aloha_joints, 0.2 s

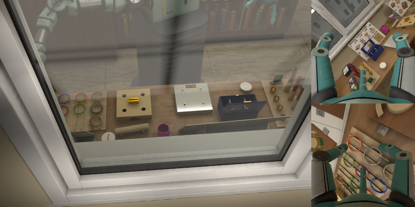R joints 52 105 -75 72 -79 47 -24, 311 -806 64, 47 -23 -85, -77 37 -52, 83, tips 0 -49 147, 43 25 146, -43 25 147. L joints 14 69 19 126 131 -54 77, 434 273 350, 60 -79 -7, -79 -59 -15, 142, tips 0 82 147, 71 -41 147, -71 -41 147. Torso joints 255. Base. Camera 1416 -694 1294, -57 24 -78, 41 91 -2
[0.250, 1.212, 0.336, 2.193, 2.282, -0.936, 1.341, 1.00, 0.000, 0.082, 0.147, 0.071, -0.041, 0.147, -0.071, -0.041, 0.147, 0.899, 1.828, -1.314, 1.255, -1.380, 0.822, -0.427, 0.59, 0.000, -0.049, 0.147, 0.043, 0.025, 0.146, -0.043, 0.025, 0.147, 0.255, 0.000, 0.000, 0.000]

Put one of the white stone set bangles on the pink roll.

[0.250, 1.211, 0.335, 2.193, 2.282, -0.936, 1.341, 1.00, 0.000, 0.082, 0.147, 0.071, -0.041, 0.147, -0.071, -0.041, 0.147, 0.809, 1.834, -1.259, 1.322, -1.539, 0.765, -0.075, 0.42, 0.000, -0.042, 0.146, 0.034, 0.020, 0.145, -0.035, 0.020, 0.146, 0.255, 0.000, 0.000, 0.000]
